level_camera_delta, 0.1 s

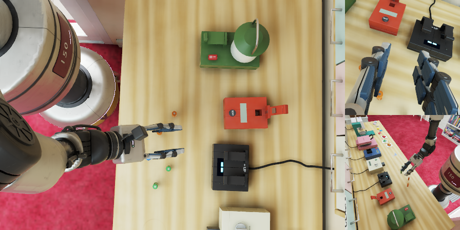R -5 838 12, 79 61 8, 10 0 -100, 45. Camera 968, 0 100 9, 100 0 0

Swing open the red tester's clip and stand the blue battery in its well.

R449509480501502491500
